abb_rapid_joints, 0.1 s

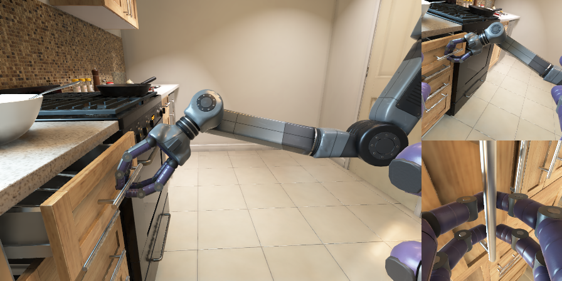R joints 19 -2 15 82 -150 60 -31, 821 -192 34, 72 34 -60, -64 0 -77, 0, tips 22 -9 175, 22 7 176, -22 12 176, -22 -14 176. L joints -12 9 26 117 -81 90 -149, 486 184 247, 36 -93 -7, -91 -36 20, 151, tips 22 88 176, 22 -88 176, -22 -88 176, -22 88 176. Torso joints 597. Camera 651 274 282, -5 -95 -30, -100 5 -1
T_ROB_R: MoveAbsJ [18.9,-1.6,14.9,82.2,-150.1,60.2,-31.0], vmax, fine, tool0;
T_ROB_R: g_MoveTo 0.0;
T_ROB_R: Set_thumb [22.1,-9.2,175.5];
T_ROB_R: Set_index [22.1,6.5,175.6];
T_ROB_R: Set_middle [-22.1,11.8,176.0];
T_ROB_R: Set_ring [-22.1,-13.5,176.2];
T_ROB_L: MoveAbsJ [-12.0,8.6,25.6,117.4,-80.8,89.6,-148.8], vmax, fine, tool0;
T_ROB_L: g_MoveTo 151.3;
T_ROB_L: Set_thumb [22.1,87.6,175.9];
T_ROB_L: Set_index [22.1,-87.7,175.8];
T_ROB_L: Set_middle [-22.1,-87.7,175.8];
T_ROB_L: Set_ring [-22.1,87.7,175.8];
Set_torso [597.3];

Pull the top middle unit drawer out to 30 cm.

T_ROB_R: MoveAbsJ [18.4,-1.5,14.9,82.9,-150.0,60.4,-30.9], vmax, fine, tool0;
T_ROB_R: Set_thumb [22.1,-7.1,174.4];
T_ROB_R: Set_index [22.1,2.7,174.2];
T_ROB_R: Set_middle [-22.1,6.3,174.0];
T_ROB_R: Set_ring [-22.1,-7.7,174.3];
T_ROB_L: MoveAbsJ [-12.1,8.5,25.6,117.5,-80.8,89.7,-148.8], vmax, fine, tool0;
